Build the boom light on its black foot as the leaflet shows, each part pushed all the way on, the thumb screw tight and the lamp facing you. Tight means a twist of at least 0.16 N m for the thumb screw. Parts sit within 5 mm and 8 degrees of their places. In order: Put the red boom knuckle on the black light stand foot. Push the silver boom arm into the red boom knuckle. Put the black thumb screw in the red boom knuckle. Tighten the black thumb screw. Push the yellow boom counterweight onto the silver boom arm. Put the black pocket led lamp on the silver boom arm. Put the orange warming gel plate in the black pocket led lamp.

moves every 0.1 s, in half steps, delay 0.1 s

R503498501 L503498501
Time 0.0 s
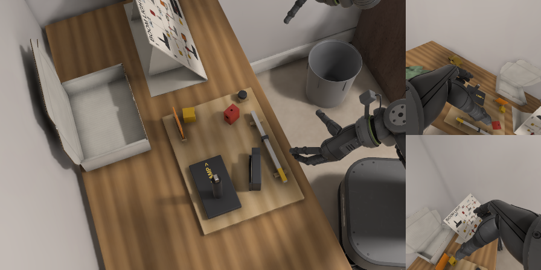C562 R529722451420552470463496593081t513490603i518589604m503590605r489590602l476588586e611688505 L540725364440551562556471578081t513510603i518411604m503411605r489410602l476412586e604694286

B502497504
B507490513
R501500502 B514481527
B521472540
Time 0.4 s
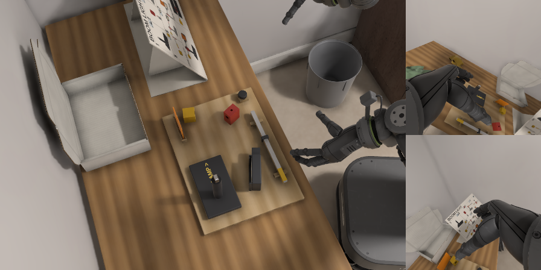C562 R527722449421552468460496592081t513490603i518589604m503590605r489590602l476588586e608688506 L539725363439551561554471579081t513510603i518411604m503411605r489410602l476412586e605694287

B527463551
L498500505 B533456561
B537451569
B540449574
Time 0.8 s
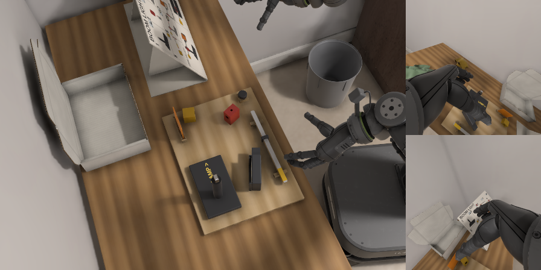C562 R508722445427553456446496584081t513490603i518589604m503590605r489590602l476588586e583688512 L534725361430551550541471586081t513510603i518411604m503411605r489410602l476412586e611694295

B541447576
B541447576
B540449573
B537453567
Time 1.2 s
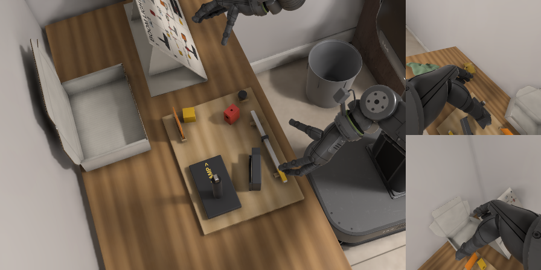C562 R485722432439553441429496570081t513490603i518589604m503590605r489590602l476588586e543688514 L529725357421551534521471593081t513510603i518411604m503411605r489410602l476412586e618694308

B532458560
B526465550
B520473538
B513482524
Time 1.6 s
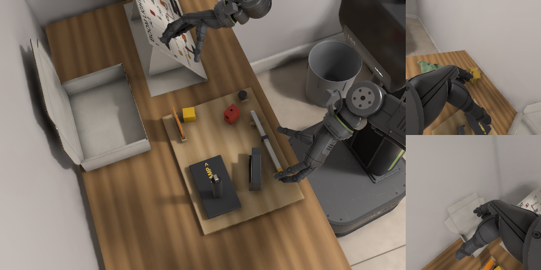C562 R469723420449553432418497558081t513490603i518589604m503590605r489590602l476588586e512688509 L525725352416551520505472596081t513510603i518411604m503411605r489410602l476412586e622694320

B505492511
hold
hold
hold
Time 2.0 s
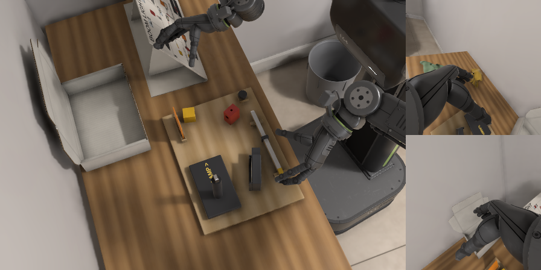C562 R468722417451552430417496555081t513490603i518589604m503590605r489590602l476588586e504688507 L525725351416551517503471596081t513510603i518411604m503411605r489410602l476412586e623694323

hold
hold
hold
hold
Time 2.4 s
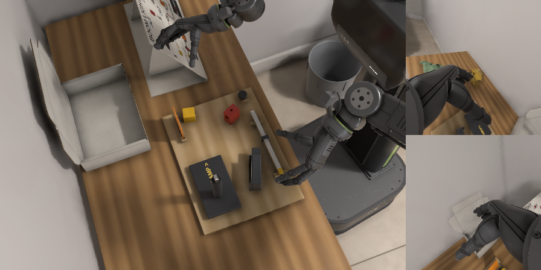C562 R467722417451553430417496555081t513490603i518589604m503590605r489590602l476588586e504688507 L525725351416551517503471596081t513510603i518411604m503411605r489410602l476412586e623694323

hold
hold
Li501500500r500506501l500501500
Lm501500500r500528499l501515506
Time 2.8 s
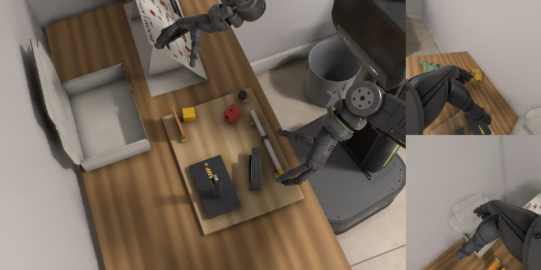C562 R468722417451553430417496555081t513490603i518589604m503590605r489590602l476588586e504688507 L525725351416551517503471596081t513510603i518411604m503411605r489410602l476412586e623694323

Li502500500r501552479l504541500
Lm502500500r502547457l506552479
Lr500526460l504536462
Lr500504477l501513466
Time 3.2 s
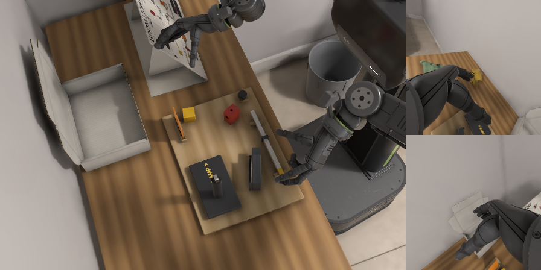C562 R467722417451553430417496555081t513490603i518589604m503590605r489590602l476588586e504688507 L525725351416551517503471596081t513510603i520411604m505411605r490466571l482463577e623694323

Lr501499491
Lr500499497
Lr501500498
Rr500495501l500499500 Lr500500499l501500499
Ri501500500m501500500r500472498l501485506
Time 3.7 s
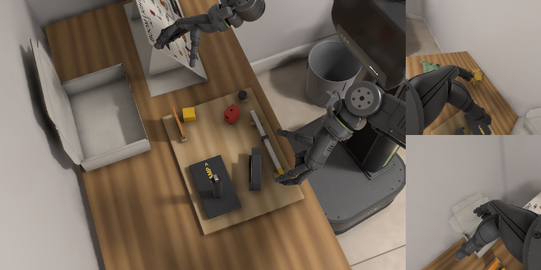C562 R467722417451553430417496555081t513490603i518589604m503590605r489590602l476588586e504688507 L525725351416551517503471596081t513511603i520411604m505411605r491466557l481467551e623694323

Ri502500500m502500500r501448478l504459500 Lr500500499
Rr502454460l506448478
Rr501476459l504464462
Rr501494478l501487466
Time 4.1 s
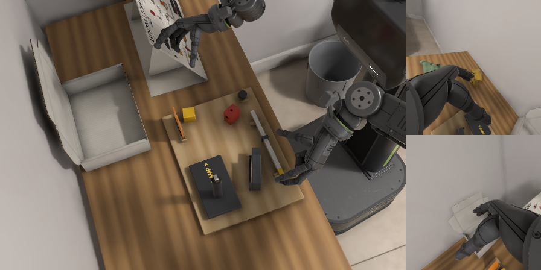C562 R467722417451553430417496555081t513490603i519589604m505590605r491539581l481546585e504688507 L525725351416551517503471596081t513511603i520411604m505411605r492466556l482467550e623694323

Rl500500484
Rr500500496l501500494
R503500501l501500498
R503504498502498499500r500500498
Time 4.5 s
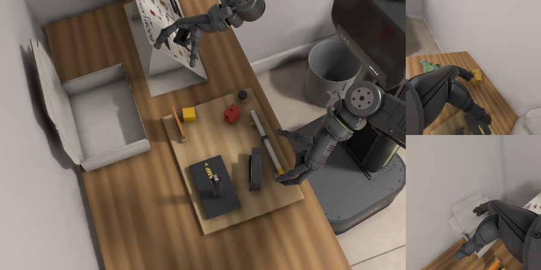C562 R467722417451553430417496555081t513489603i520589604m505590605r492533559l482533551e504688507 L525725351416551517503471596081t513511603i520411604m505411605r492466556l482467550e623694323

R509514491505492497500r500500499e491514496
R514526483508486493500e484528495
R520538475511478491500e476544498
R526548469515470489500e471558498
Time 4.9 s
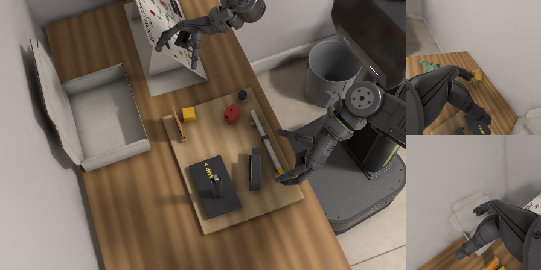C562 R468724415454555430415496553081t513489603i520589604m505590605r492534556l482533550e503689507 L525725351416551517503471596081t513511603i520411604m505411605r492466556l482467550e623694323

R533558465518464487500e469572497
R538566465520458487500e468586500
R539570467521454488500e469600501
R540570473519450489500e474610507
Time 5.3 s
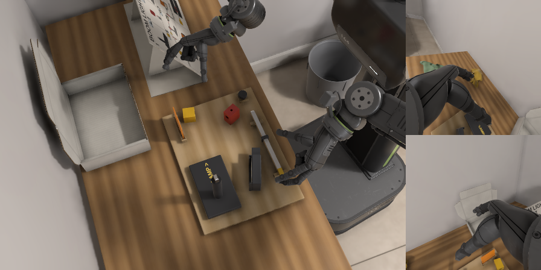C562 R473733410471564429407498537081t513489603i520589604m505590605r492534556l482533550e498699506 L525725351416551517503471596081t513511603i520411604m505411605r492466556l482467550e623694323

R536570482517450493500e482618517
R530570492516450496500e491624528
R522570506514450501500e502628533 Le498498501
R513568518515454506500e515626542
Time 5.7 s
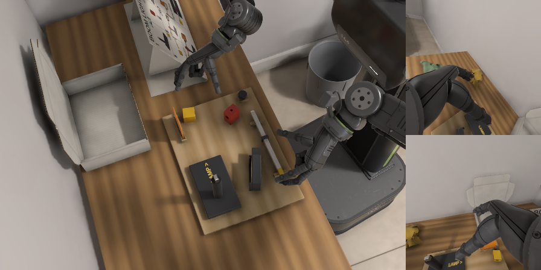C562 R480745406493573432401500511081t513489603i520589604m505590605r492534556l482533550e495717508 L525725351416551517503471596081t513511603i520411604m505411605r492466556l482467550e623694323

R502568533515458510500e526620547
R495566544515462515500e537610553
R487566555517464518500e545598560
R483566564519468521500e551586558
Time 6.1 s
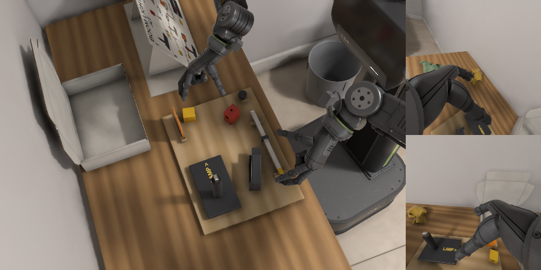C562 R481756410506578438401497486081t513489603i520589604m505590605r492534556l482533550e498736515 L525725351416551518503471596081t513511603i520411604m505411605r492466556l482467550e623694323

R478564572521472525500e555570561
R479560576523476528500e557558560
R479556576523478528500e555542557
R482550574525480527500e552532551
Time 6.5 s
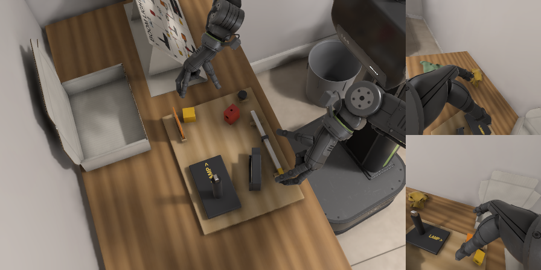C562 R478766420506585448406487469081t513489603i520589604m505590605r492534556l482533550e506748525 L525725351416551518503471596081t513511603i520411604m505411605r492466556l482467550e623694323

R484544569524482526500e547522547
R487536562523486524500e539514538
R488530552521488521500e533512530
R491522542518490515500e524508523
